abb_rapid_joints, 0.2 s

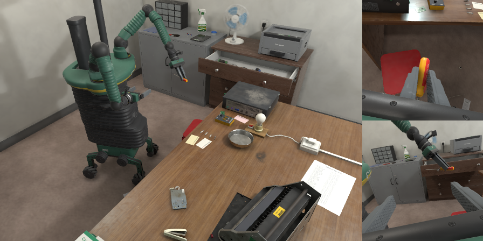R joints 54 50 5 123 52 84 4, 342 -204 955, 24 96 -12, 97 -24 7, 110. L joints 47 45 49 120 145 -1 -20, 559 123 902, 49 -41 -77, -64 -77 0, 18. Torso joints 619. Base. Camera 905 -1632 1785, -17 80 -58, 98 20 -1
T_ROB_R: MoveAbsJ [54.3,49.9,5.3,123.1,52.1,83.8,4.2], vmax, fine, tool0;
T_ROB_R: g_MoveTo 110.0;
T_ROB_L: MoveAbsJ [47.1,45.2,49.4,120.2,144.5,-0.8,-19.6], vmax, fine, tool0;
T_ROB_L: g_MoveTo 18.0;
Set_torso [619.4];
Set_base [0.0,0.0,0.0];

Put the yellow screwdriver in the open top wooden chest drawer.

T_ROB_R: MoveAbsJ [54.3,49.9,5.3,123.2,52.1,83.8,4.1], vmax, fine, tool0;
T_ROB_L: MoveAbsJ [47.3,45.3,49.5,120.2,144.5,-0.9,-19.7], vmax, fine, tool0;
T_ROB_L: g_MoveTo 12.2;
Set_base [16.9,52.6,1.3];
